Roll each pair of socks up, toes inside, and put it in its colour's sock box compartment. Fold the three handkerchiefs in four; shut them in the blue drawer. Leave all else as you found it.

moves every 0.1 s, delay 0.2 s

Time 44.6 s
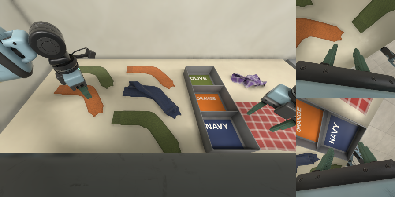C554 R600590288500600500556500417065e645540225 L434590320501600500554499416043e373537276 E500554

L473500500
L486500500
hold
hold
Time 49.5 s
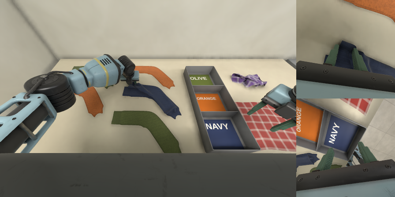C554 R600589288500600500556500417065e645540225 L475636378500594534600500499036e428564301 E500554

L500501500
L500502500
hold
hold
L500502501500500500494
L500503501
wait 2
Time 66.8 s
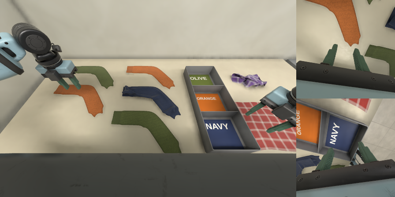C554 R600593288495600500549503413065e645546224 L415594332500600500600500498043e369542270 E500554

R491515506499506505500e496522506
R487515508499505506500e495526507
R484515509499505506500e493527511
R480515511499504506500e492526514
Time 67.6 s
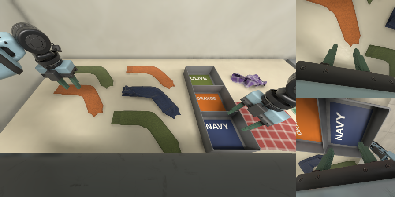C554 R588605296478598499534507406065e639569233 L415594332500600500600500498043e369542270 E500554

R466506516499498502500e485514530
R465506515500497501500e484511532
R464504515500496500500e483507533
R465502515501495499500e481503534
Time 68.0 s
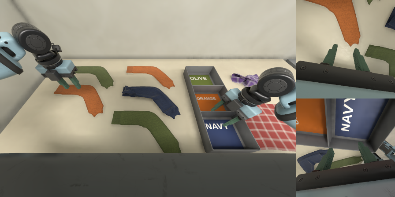C554 R576609302474597496535506407065e634575243 L415594332500600500600500498043e369542270 E500554

R466500514501495497500e481499534
R469499512501495496500e481496533
R471497511502495496500e482493531
R474497510503495495500e482491529
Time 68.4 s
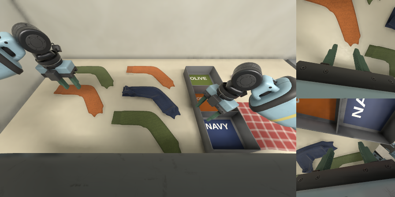C554 R561610309477597495542505409065e627576258 L415594332499600500600501498043e369542270 E500554

R477497510503496494500e482489527
R480496509503496494500e483487524
R483497508503496494500e485487521
R486497507503497494500e487488518
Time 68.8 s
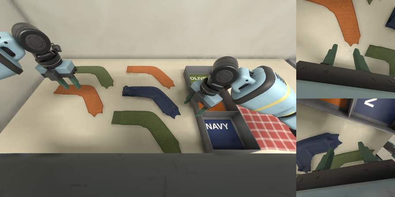C554 R548609314486599497549504413065e617571274 L415594332500600500600500498043e369542270 E500554

R489497506503498495500e489489515
R492497505503498496500e491490512
R494498504502498497500e493492509
R495498503501499497500e494494506
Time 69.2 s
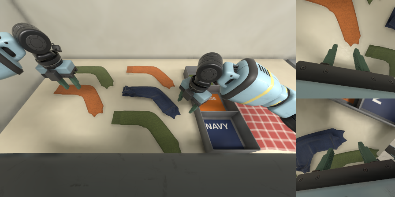C554 R543607317495600501553504415065e612566281 L415594332500600500600500498043e369542270 E500554

Re496496504
hold
hold
hold
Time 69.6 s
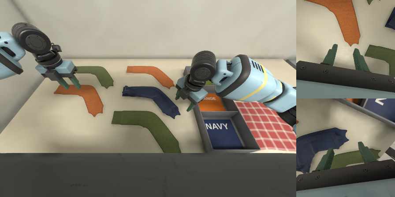C554 R541607318498600502554503416065e610565283 L415594332500600500600500498043e369542270 E500554

hold
R498508501501499500497
R496518502501499500489
R494529502500500500500
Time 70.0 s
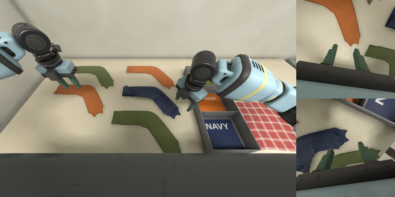C554 R541607318498600503554503416065e610565282 L415594332500600500600500498043e369542270 E500554

R493537503500500500492
R493541503
R493539503500500500496
R493531503
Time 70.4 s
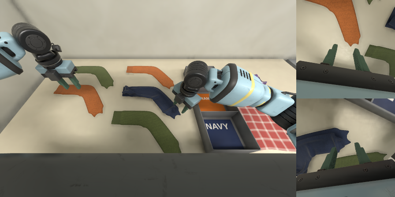C554 R538620319498600503555503417046e607572282 L415594332500600500600500498043e369542270 E500554

R495523502
R498512501501500500500
hold
R500500500
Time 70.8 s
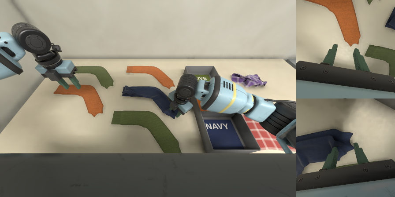C554 R536633320498600503555503416042e605577281 L415594332500600500600500498043e369542270 E500554

R500500500
hold
R500502500e501497501
R500504500
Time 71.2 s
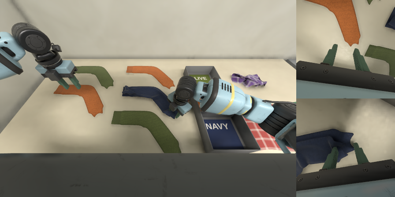C554 R536633320498600504555504417042e605577281 L415594332500600500600500498043e369542270 E500554

R500506500
R500506500
R500506500
R500506500
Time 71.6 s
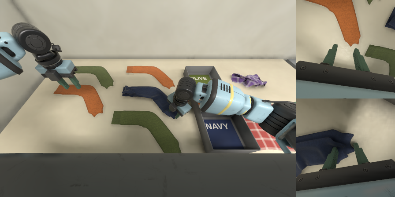C554 R536635320498600504555504416042e605577281 L415594332500600500600500498043e369542270 E500554

R500500500
hold
hold
hold
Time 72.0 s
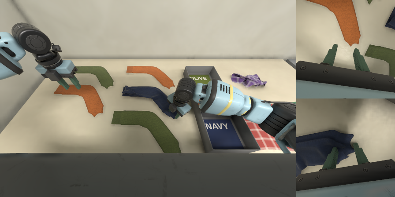C554 R536635320498600504555504416042e605577281 L415594332500600500600500498043e369542270 E500554

hold
hold
hold
R500501500502500502500
R500502500505500504500
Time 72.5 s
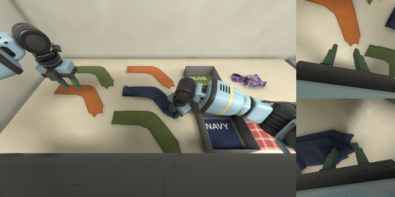C554 R536635320498600504555504416042e605577281 L415594332500600500600500498043e369542270 E500554

R500502501506500505500
R500503501506500504500
hold
R500504501501501501500
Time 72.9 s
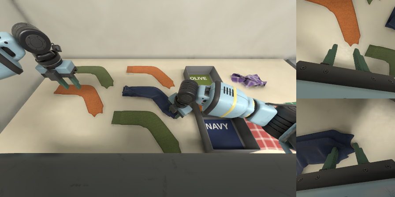C554 R536635321493599510555513417042e608578278 L415594332500600500600500498043e369542271 E500554

hold
hold
hold
R499503500
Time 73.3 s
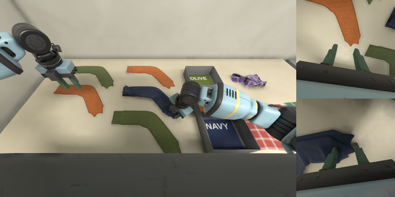C554 R536635321492599512554515417042e609578278 L415594332500600500600500499043e369542271 E500554

R499503500501500501492
R499503501
R498503503501500500489
R497502504
R497502503500500501490
R498502503500500501490
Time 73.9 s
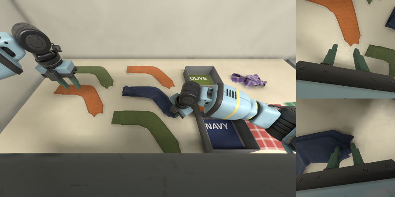C554 R536635321492599513554515417028e608578278 L415594332500600500600500498043e369542271 E500554

R498501503500500500494
R498502503
R498502503500499500494
R498502503500500500494
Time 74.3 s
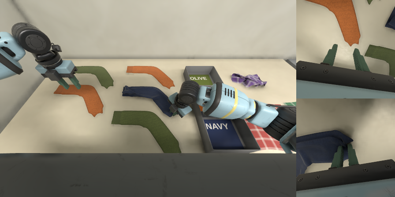C554 R535635322492599513554515417013e607578279 L415594332500600500600500498043e369542271 E500554

R499503502500500500500
R499502502
hold
R500503501
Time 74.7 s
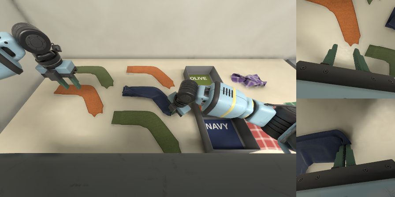C554 R534635323491599513554516417005e606579279 L415594332500600500600500498043e369542271 E500554

hold
hold
hold
R500498500498500499500
R500495501496500498500
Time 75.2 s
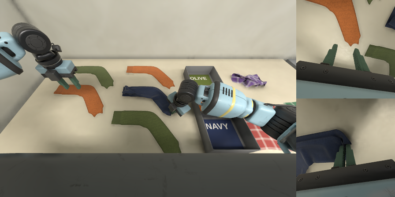C554 R534635324491599513554516417005e606579279 L415594332500600500600500498043e369542271 E500554

R498491503495500496495
R497488504493500495500
R496488505491500494500
R496490507490500493500
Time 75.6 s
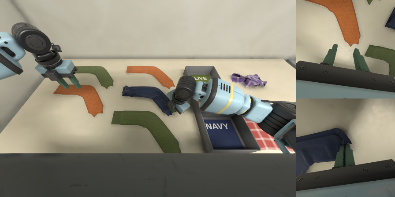C554 R533633324495600507555509417003e604577281 L415594332500600500600500499043e369542270 E500554

R495491509490500493500
R494492510490500493500
R494495508492500494500
R495497506495500496500
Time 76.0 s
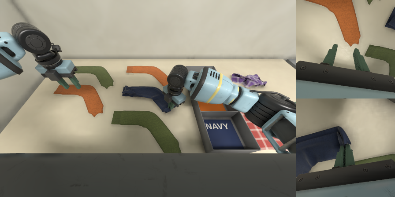C554 R531628328506599490554489417003e592573290 L415594332499600500600501498043e369542270 E500554

R497498504497500498500
hold
hold
hold
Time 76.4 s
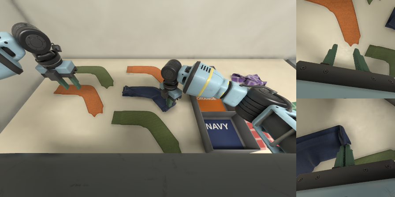C554 R530627330510598485553482417003e587572292 L415594332500600500600500498043e369542270 E500554

hold
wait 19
R499501502498500498500
R497502505495500496500
R494504508492499494500
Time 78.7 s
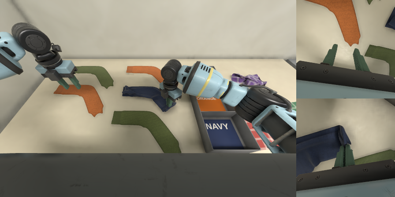C554 R530627330510598485553482417003e587572292 L415594332500600500600500498043e369542270 E500554

R493505510490499493500
R494508509490500494500
R495510507492500495500
R497509505495500496500
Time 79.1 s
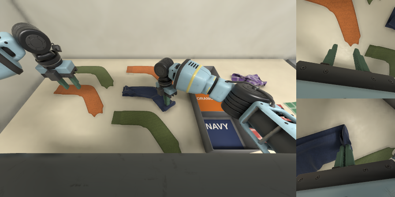C554 R528629333518594472552467421003e576571296 L415594332500600500600500498043e369542270 E500554

R497507504497500497500
R499504502
hold
R501501500500500500500
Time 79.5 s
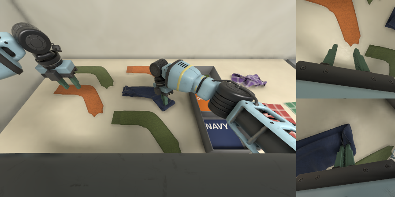C554 R526632336523591465549458424003e564571297 L415594332500600500600500498043e369542270 E500554

R500501500
hold
hold
R499499502499500500510
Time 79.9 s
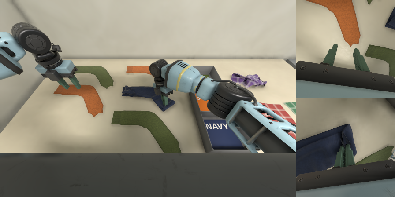C554 R526633336523591465549458424003e564571297 L415594332500600500600500498043e369542270 E500554

R498498503499500500520
R497498504
R498499504
R499499502
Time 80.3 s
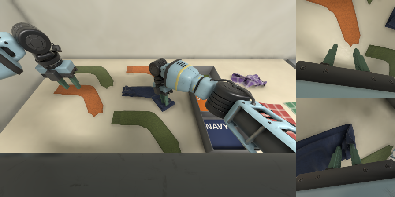C554 R526632337523591464549458424022e561570297 L415594332500600500600500498043e369542270 E500554

hold
hold
hold
R497498504500499500503
R494496508501499500506
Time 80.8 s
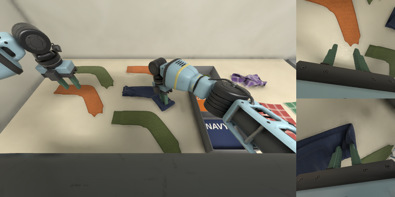C554 R525632337523591464549458424023e561570297 L415594332500600500600500498043e369542270 E500554

R494491508504500502500
R497487505507500504503
R501482501510500507500
R503480497513501508500e546496499
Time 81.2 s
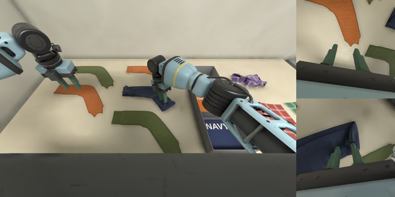C554 R523628340521593469551463422032e562568298 L415594332500600500600500498043e369542270 E500554

R505482494513501509500
R506485492513500509500
R507490490512500509500
R507493488511500508500
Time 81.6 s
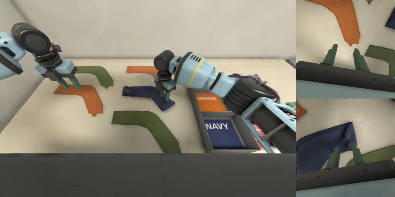C554 R525621338509599489554486417032e581567296 L415594332500600500600500498043e369542270 E500554

R509495486511500508500
R510496485511500508500
R509497487509500506500
R506498490506500504500
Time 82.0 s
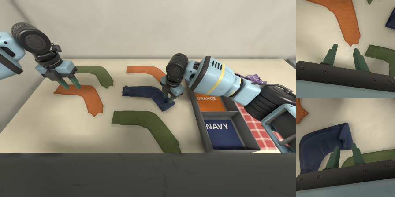C554 R529618332497600506554507416032e597570289 L415594332500600500600500498043e369542270 E500554

R503500495503500502500
R501501498
hold
hold
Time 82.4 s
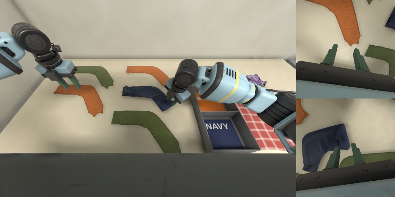C554 R530618329493599512554514417032e602571286 L415594332500600500600500499043e369542270 E500554

R498512502502499502500
R495524505505499505500e504510493
R495530506506499505500
R495526506507499505500
R497517503
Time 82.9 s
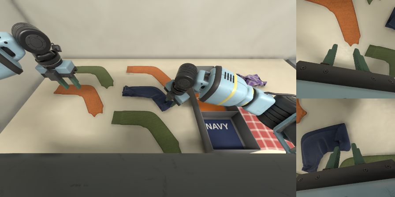C554 R529623330490598515554518418032e602573284 L415594332500600500600500498043e369542270 E500554

R499506501
hold
hold
hold
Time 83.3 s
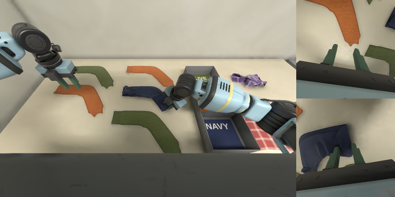C554 R528630332486597521554526420032e603577282 L415594332500600500600500498043e369542270 E500554

R500502500
R500505500
R500506500
R500506500
R500506500
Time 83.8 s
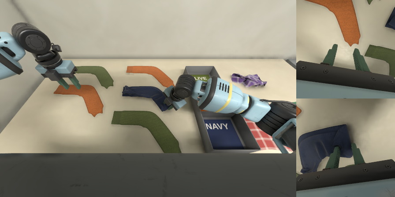C554 R528632332486597521554526420032e603578282 L415594332500600500600500498043e369542270 E500554

R500506500
R500506500
R500506500
R500506500
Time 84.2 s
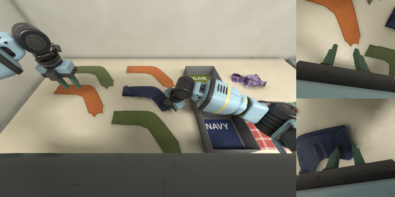C554 R528634332486597521554525420032e603579281 L415594332500600500600500498043e369542270 E500554

R500500500
hold
hold
hold
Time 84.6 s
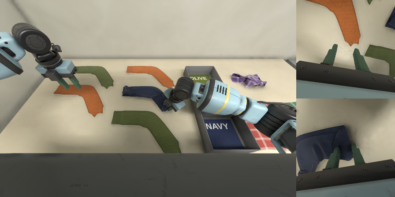C554 R528634332486597521554525420032e603579281 L415594332500600500600500498043e369542270 E500554

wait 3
R500501500
R500502501500500500493
R499502501
R499502502500500500490
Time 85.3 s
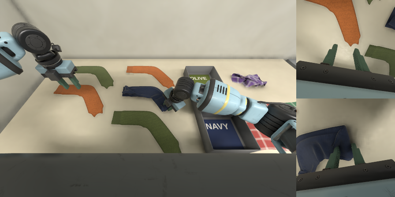C554 R528634332486597521554526420032e603579281 L415594332500600500600500498043e369542270 E500554

R499502502500500500494
R499502502500500500490
R499501501
R499502501500500500494
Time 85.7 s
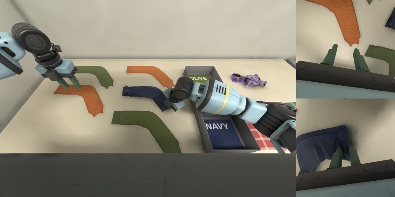C554 R528635333486597521554526420019e602579281 L415594332500600500600500498043e369542270 E500554

R499502502500500500494
R499503502
hold
R500502500
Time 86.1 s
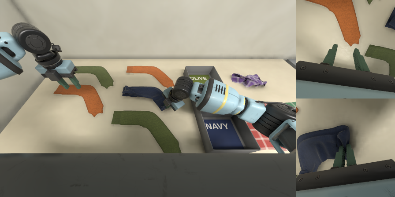C554 R527635333485597522554526420007e602579282 L415594332500600500600500498043e369542271 E500554

hold
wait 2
R500498501497500498500
R499495502494500496500
R498492503492500494500
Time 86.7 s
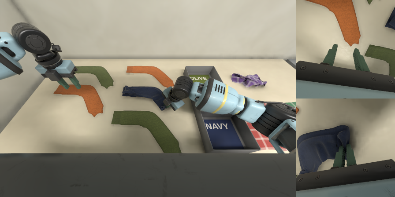C554 R527635334486597521554526420007e601579283 L415594332500600500600500498043e369542271 E500554

R497490504490500493500
R496489505489499492500
R495490507489499492500
R494491508489500492500
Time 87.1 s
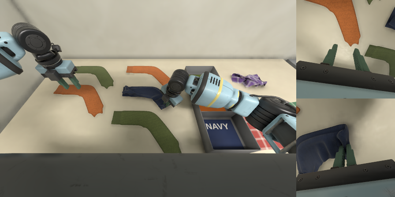C554 R526631335494599508556510418007e592575289 L415594332500600500600500498043e369542270 E500554

R494493509489500493500
R494495508491500494500
R495497506494500495500
hold
